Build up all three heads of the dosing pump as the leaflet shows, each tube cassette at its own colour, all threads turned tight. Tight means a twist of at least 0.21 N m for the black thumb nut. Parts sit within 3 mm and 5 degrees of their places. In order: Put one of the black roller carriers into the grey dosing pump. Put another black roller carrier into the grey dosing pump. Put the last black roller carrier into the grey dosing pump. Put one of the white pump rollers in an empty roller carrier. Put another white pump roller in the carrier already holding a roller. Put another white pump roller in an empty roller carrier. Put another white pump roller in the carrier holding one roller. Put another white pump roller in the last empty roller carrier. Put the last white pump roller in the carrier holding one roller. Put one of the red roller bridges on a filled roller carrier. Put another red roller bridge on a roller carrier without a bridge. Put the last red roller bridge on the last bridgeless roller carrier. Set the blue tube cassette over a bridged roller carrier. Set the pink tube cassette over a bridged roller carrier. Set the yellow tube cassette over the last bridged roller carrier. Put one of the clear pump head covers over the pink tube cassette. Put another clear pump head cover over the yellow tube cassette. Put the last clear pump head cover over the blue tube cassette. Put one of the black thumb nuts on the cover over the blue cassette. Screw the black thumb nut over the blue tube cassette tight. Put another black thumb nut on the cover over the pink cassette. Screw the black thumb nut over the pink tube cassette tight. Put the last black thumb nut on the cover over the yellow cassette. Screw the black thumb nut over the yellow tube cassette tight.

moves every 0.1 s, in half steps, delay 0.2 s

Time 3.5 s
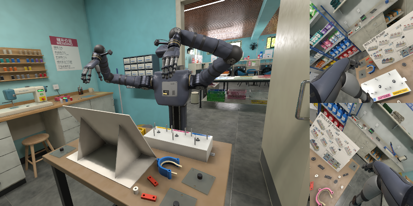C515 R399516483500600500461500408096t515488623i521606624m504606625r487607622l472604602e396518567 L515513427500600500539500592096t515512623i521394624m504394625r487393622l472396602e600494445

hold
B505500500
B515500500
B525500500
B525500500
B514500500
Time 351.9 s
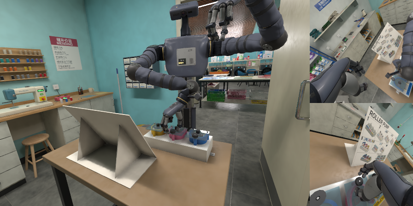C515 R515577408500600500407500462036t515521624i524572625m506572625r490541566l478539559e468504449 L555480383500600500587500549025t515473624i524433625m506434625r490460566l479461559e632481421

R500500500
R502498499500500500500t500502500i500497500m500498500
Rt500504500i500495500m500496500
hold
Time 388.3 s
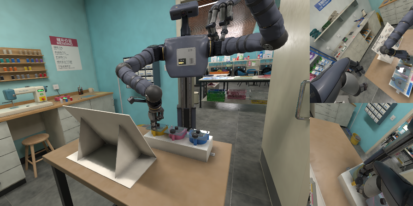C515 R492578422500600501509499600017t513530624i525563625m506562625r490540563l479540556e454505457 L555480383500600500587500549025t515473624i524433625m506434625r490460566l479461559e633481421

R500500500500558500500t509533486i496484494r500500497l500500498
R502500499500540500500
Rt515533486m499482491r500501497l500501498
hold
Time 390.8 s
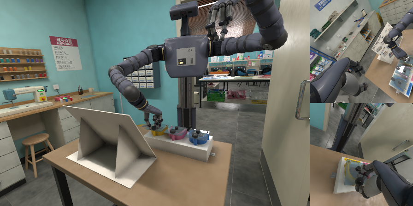C515 R492577422501600500586499552020t515528624i525563625m504563625r490543556l478542551e439507472 L555480383500600500587500549025t515473624i524433625m506434625r490460566l479461559e633481421

Rt500494500i500508500m501506500r500498504l500498504
Ri499506500m502505500l500499503
Rt499497500r500498507l501498506
Ri499501500m502502500r500500504
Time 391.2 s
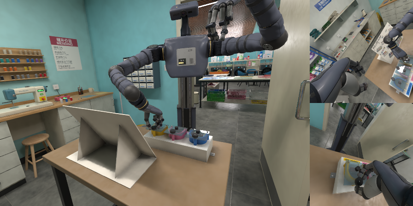C515 R492577422501600500586499551030t516523624i525569625m504568625r490542558l478541553e439507472 L555480383500600500587500549025t515473624i524433625m506434625r490460566l479461559e633481421

Ri499500500r500500504l500500503
Rt500501500r500500502l500500502
Rr500500502l500500502
Rr500500502
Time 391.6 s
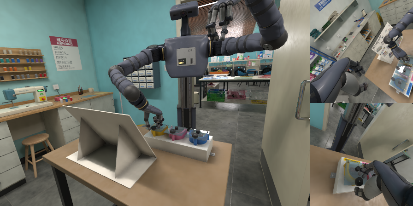C515 R492577422501600500586499551034t515522624i524572625m506571625r490541564l478539559e439507472 L555480383500600500587500549025t515473624i524433625m506434625r490460566l479461559e633481421

hold
Rr500499501
hold
hold
R499502503
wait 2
R500498500
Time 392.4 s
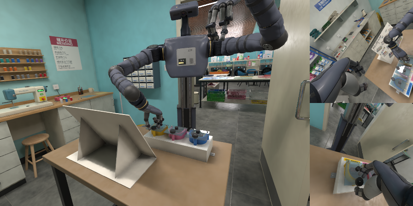C515 R492577422501600500586499551034t515522624i524572625m506571625r490540566l478539559e439508473 L555480383500600500587500549025t515473624i524433625m506434625r490460566l479461559e633481421

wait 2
R500496500
R500486500t500495500i500505500m500505500
R501474502
R506460511e488478502
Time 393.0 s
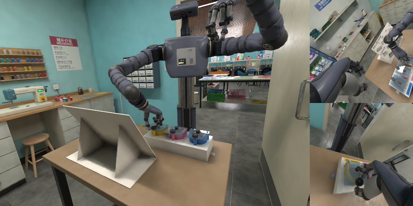C515 R492576422501600500586499551035t515522624i524572625m506572625r490540566l478539559e438507473 L555480383500600500587500549025t515473624i524433625m506434625r490460566l479461559e633481421

R514448522
R520436532
R526428543
R528428546
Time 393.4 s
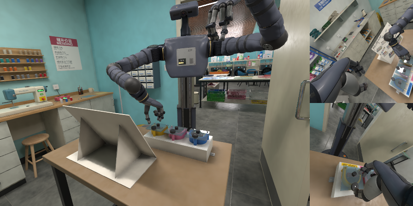C515 R494566426501600500586499551044t515518624i524576625m506576625r490540566l478539559e434502475 L555480383500600500587500549025t515473624i524433625m506434625r490460566l479461559e633481421

R526436543
R521450534e487476509
R515466524
R509480513
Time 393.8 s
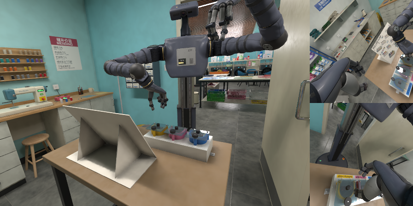C515 R500552435501600500586500551044t515518624i524576625m506576625r490540566l478539559e430497479 L555480383500600500587500549025t515473624i524433625m506434625r490460566l479461559e633481421

R503490505
hold
R500500500
hold
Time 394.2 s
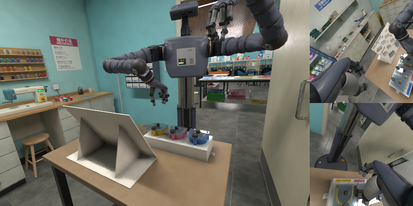C515 R501549437501600500586499551044t515518624i524576625m506576625r490540566l478539559e430496479 L555480383500600500587500549025t515473624i524433625m506434625r490460566l479461559e633481421

hold
hold
hold
hold
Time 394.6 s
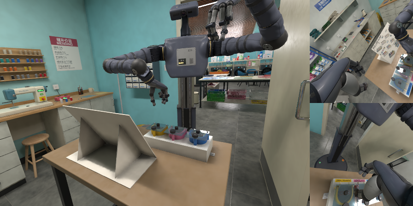C515 R501549437501600500586499551044t515518624i524576625m506576625r490540566l478539559e430496479 L555480383500600500587500549025t515473624i524433625m506434625r490460566l479461559e633481421

hold
hold
hold
hold
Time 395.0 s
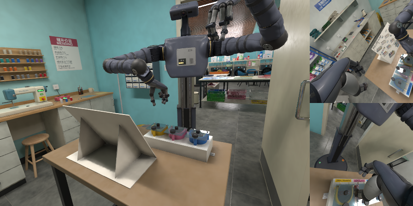C515 R501549437501600500586499551044t515518624i524576625m506576625r490540566l478539559e430496479 L555480383500600500587500549025t515473624i524433625m506434625r490460566l479461559e633481421

done
